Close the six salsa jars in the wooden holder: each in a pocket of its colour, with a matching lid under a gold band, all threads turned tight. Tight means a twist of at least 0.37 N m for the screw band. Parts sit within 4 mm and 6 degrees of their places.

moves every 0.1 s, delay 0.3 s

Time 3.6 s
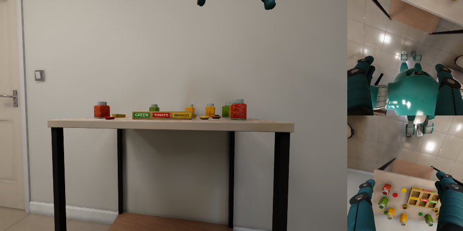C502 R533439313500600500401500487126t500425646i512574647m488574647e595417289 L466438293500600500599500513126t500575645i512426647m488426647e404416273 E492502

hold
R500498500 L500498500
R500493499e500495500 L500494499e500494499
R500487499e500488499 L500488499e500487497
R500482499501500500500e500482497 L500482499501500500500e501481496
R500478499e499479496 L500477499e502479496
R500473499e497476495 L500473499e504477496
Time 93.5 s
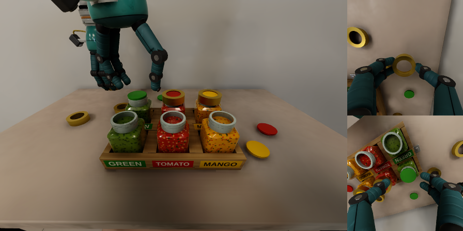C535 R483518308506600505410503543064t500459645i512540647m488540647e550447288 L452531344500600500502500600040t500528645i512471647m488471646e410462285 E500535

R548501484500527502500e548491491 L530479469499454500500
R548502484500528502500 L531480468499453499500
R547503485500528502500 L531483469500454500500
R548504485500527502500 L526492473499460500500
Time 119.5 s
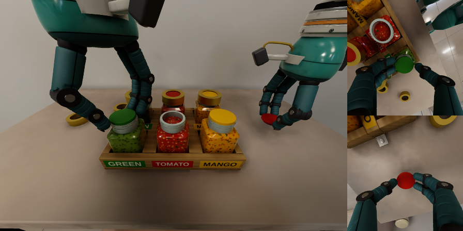C535 R555534304500600502529499596032t500475645i512525646m488524646e614447266 L479524290499600495444495418042t500530646i512471647m488471647e407459284 E500535

R449490485 L483486510501470501500e486487491
R447493485 L477494514501460502500e481490489
R446493484t500510497 L473503516501454502500e480496488
R448495484 L472509516501452502500e480500488
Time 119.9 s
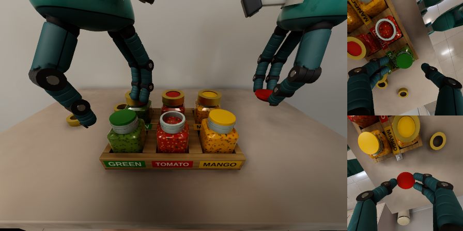C535 R540519299500600501529498596032t500475645i512525646m488524646e606439270 L478519291499600495452495413070t500544646i512457647m488457647e406456283 E500535

R450497485 L473510516501452502500e482501488
R459504487 L473511516501452502500e483502488
R472509491500500500500 L473512516501452501500e484502489
R485508496 L474512516501452501500
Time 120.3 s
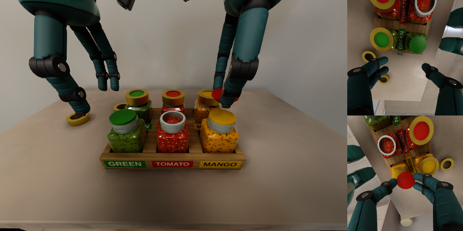C535 R517516292501600501529499596032t500475645i512525646m488524646e588437280 L467519297500600496516496401072t500545646i512456647m488456646e397453278 E500535

R494503499 L474511516501452502500
R499500500 L474510516502452502500
L473512516502452501500
L473512515501452501500
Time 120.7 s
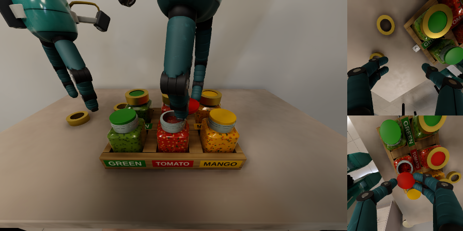C535 R504519288501600501529499596032t500475645i512525646m488524646e575437285 L455524304500600497578498437072t500545646i512456647m488456646e390454273 E500535

L474513515501452501500e493502492
L478515513501456500500e495503495
L483515511501462500500e496505496
L490513505500476501500e498505499
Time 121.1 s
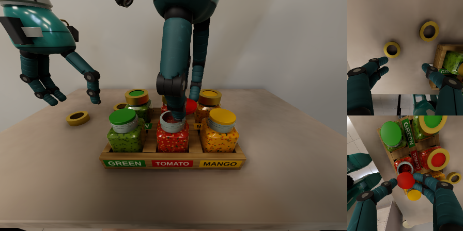C535 R503519288501600501529499596032t500475645i512525646m488524646e574438285 L443529311500600499600500505072t500545646i512456647m488456646e385456269 E500535

L497502503501490500500
L499501500
hold
L500500500
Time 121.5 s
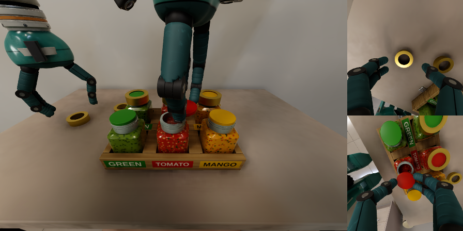C535 R503519288501600501529499596032t500475645i512525646m488524646e574438285 L436535316500600500583500556072t500545646i512456647m488456646e384458267 E500535

hold
hold
R496502501499500501500 L500510500t500496499i500504499m500505500
R491504503498500501500 L500519499
R490506503498500501500 L500522499t500495500i500505500m500505500
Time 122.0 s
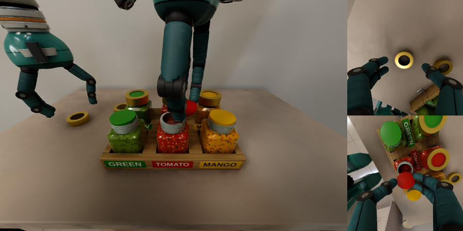C535 R503519288501600501529499596032t500475645i512525646m488524646e574438285 L436535316500600500582500558072t500545646i512456647m488456646e383458267 E500535

R492506502498500501500 L500518500t500495500i500505500m500505500
R496507502 L500510500t500495500i500505500m500505500
R499508501 Lt500495500i500505500m500505500
R500507500 Lt500495500i500505500m500505500
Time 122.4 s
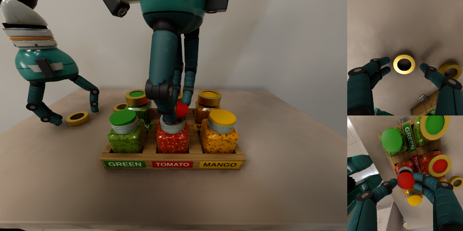C535 R500521289499600498529502596032t500475645i512525646m488524646e572440286 L436542316500600500582500558062t500540645i512461646m488461646e384461268 E500535

R500505500 Lt500495500i500505500m500505500
R499503500 Lt500495500i500505500m500505500
Lt500495500i500505500m500505500
Lt500495500i500505500m500505500
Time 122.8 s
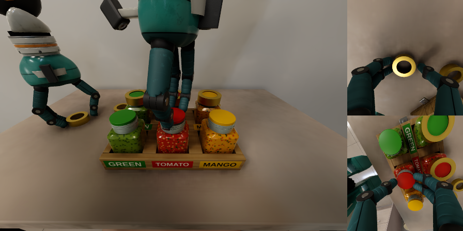C535 R499524289499600498529502596032t500475645i512525646m488524646e571442287 L436544316500600500582500558051t500534645i512466646m488467646e384462268 E500535

Lt500499500i500501500m500501500
Lt500487497i500509498m500509498
Lt500474491i500519495m500519495
Lt500466485i500526491m500527491
Li500526491
Rt500507499i500494499m500494499 Lt500467486i500528491m500529491
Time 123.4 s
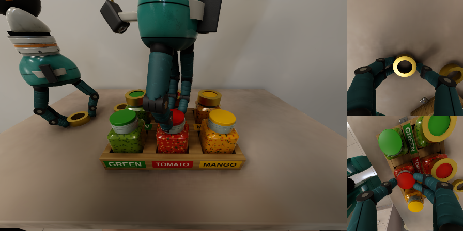C535 R499525289499600498529502596032t500475645i512525646m488524646e571443287 L436544316500600500582500558043t500531646i512470647m488470647e384462268 E500535

Rt500502500i500498500m500498500 Lt500468486m500529490
Rt500499500i500501500m500501500 L501498500500499500500
Rt500498500i500502500m500502500 L502488499500493500500
R500500500500499500500t500497500i500504500m500504500 L505476498500484500500
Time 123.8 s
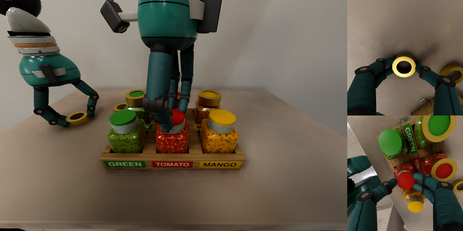C535 R499525289499600498529502596033t500474645i512525646m488524646e571443287 L436544316500600500582500558040t500528645i512471646m488471646e384462268 E500535

R500499500t500497500i500505500m500505500 L514468495500471500500
R501497500t500488500i500512500m500512500 L523467490500460500500
R501492500t500485500i500515500m500515500 L531471487500454500500e511484508
R501487501500498500500 L535478485499453500500
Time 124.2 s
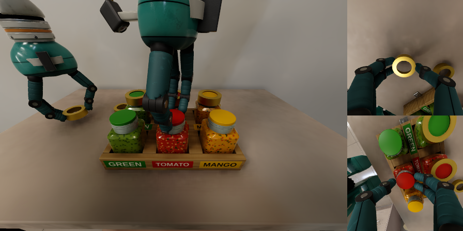C535 R499525289499600498528502596039t500472645i512528646m488527646e571443287 L437537315500600500570500571040t500528645i512471646m488471646e384460268 E500535

R506482508500488500500t500493500 L538482483499453500500
R513480518500477501500e515493496 L538484483499453500500
R521486528500467501500e520499496 L539484483500453500500
R527494536501459500500e522508497 L540485483500452500500
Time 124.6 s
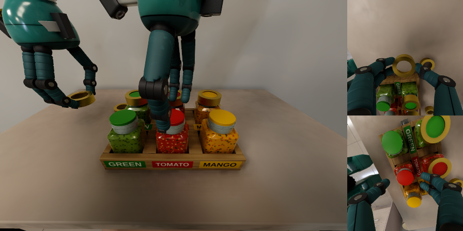C535 R500520290499600498525502597067t500457645i512542647m488541646e572441286 L451525309500600500510500600040t500528645i512471646m488471646e388454271 E500535

R529499539501456500500e520512497 L540485483500452500500
R529503539501456500500e517513498 L538488483499454500500
R528504539501455501500e515513499 L531495486499460500500
R528504539501455500500e512513500 L524503489499467500500
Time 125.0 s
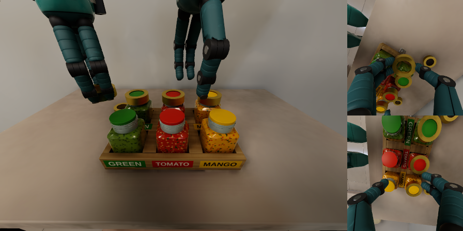C535 R509515303499600498473501596070t500456645i512543646m488543646e580441284 L468518301500600501443500582040t500528645i512471646m488471646e397450277 E500535

R528507538501455500500e508513500 L514504494500480499500
R527513536501455500500e505515501 L506501498500492499500
R521525529501455500500e502520502
R514537520501456500500e500525504
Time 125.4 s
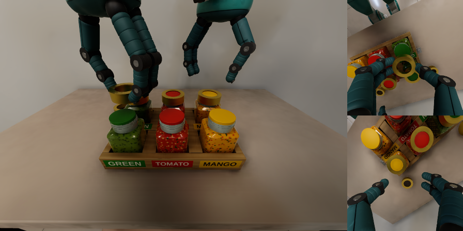C535 R522517320499600499419500559070t500456645i512543646m488543646e586446284 L481517296500600500408500540040t500528645i512471646m488471646e408447283 E500535

R508535511501463500500e499521503 L499501500500500500500
R503529504501472499500
R500516501501484499500 L500499500
R499508499500494500500
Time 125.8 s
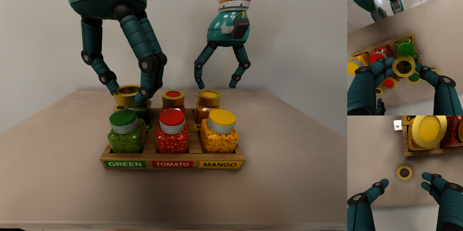C535 R530529331499600500400499498070t500456645i512543646m488543646e588455285 L482517295501600500407501537040t500528645i512471646m488471646e410447283 E500535

hold
hold
R500500500500500500500
hold
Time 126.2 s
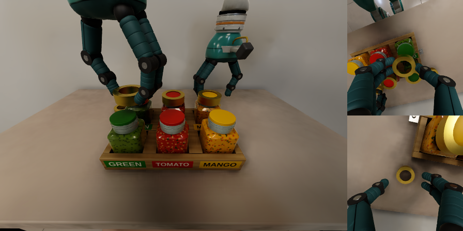C535 R531535332500600500403500478070t500456645i512543646m488543646e587460285 L482517295501600500407501537040t500528645i512471646m488471646e410447283 E500535

hold
R501509500t500505500i500495500m500495500 L497503495501494500500
R501519500 L495506489501488499500
R501522499t500505500i500495500m500495500 L494508487500486498500
R500517500t500505500i500495500m500495500 L494507489500487498500
R500509500t500505500i500495500m500495500 L496509493500492499500
